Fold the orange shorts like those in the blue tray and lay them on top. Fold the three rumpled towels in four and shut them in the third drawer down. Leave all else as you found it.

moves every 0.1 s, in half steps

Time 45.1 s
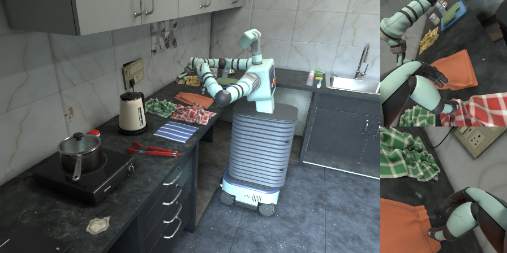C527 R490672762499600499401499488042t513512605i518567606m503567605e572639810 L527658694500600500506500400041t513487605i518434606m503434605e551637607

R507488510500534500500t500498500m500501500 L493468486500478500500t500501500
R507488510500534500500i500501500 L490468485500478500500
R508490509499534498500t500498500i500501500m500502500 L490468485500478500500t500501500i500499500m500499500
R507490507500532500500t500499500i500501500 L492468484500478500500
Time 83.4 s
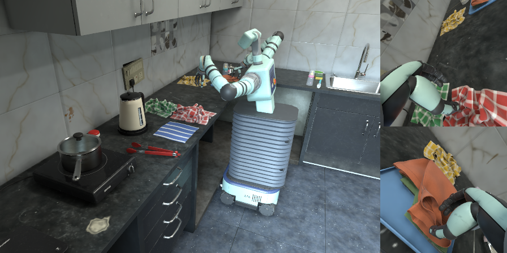C527 R611679850499600503408498538033t512517605i518562605m503562605e682586818 L522646688501600500538500408043t512489605i518433606m503433605e557627603

R502484489489488483500
R500476493493490486500t500498500i500502500m500502500
R499468498495492486500
R500464500495492486500t500498500i500502500m500502500
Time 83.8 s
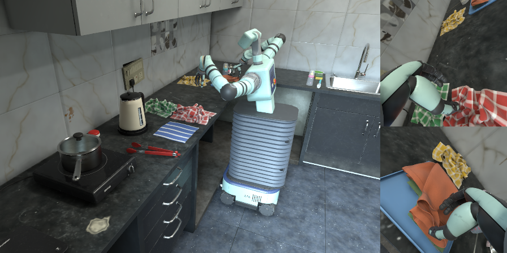C527 R611673849510599497405511530037t512515605i518564605m503564605e686590819 L522646688500600500538500408043t512489605i518433606m503433605e557627603

R500462500495490486500
R497458499495490489500t500498500
R494458502498492497500
R489456505501492502500i500501500m500501500
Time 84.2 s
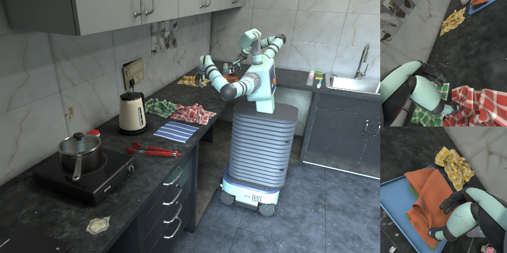C527 R610665849516599496404517523040t512513604i518566605m503566605e687591819 L522646688500600500538500408043t512489605i518433606m503433605e557627603

R480452506501490502500
R471450510499492503500t501499500i500501500m500501500e491516523
R463448513499492503500e486516529
R459444514501490502500t500498500i500501500m500501500e476512533
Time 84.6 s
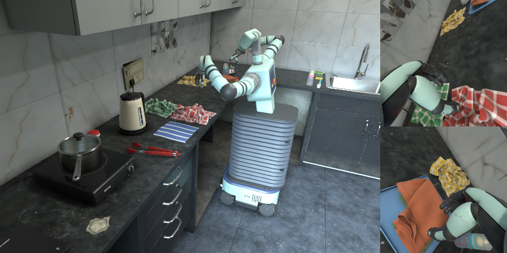C527 R602653852515599498403515516041t513512605i518566605m503567605e686593822 L522646688500600500538500408043t512489605i518433606m503433605e557627603

R455440516501492502500
R465454512499494503500t500499500
R486478505
hold
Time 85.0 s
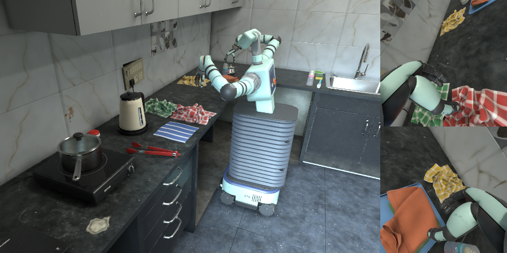C527 R596646854514599498402514513043t513511605i518567605m503567605e681595828 L522646688500600500538499408043t512489605i518433606m503433605e557627603

hold
hold
hold
hold
R500498500
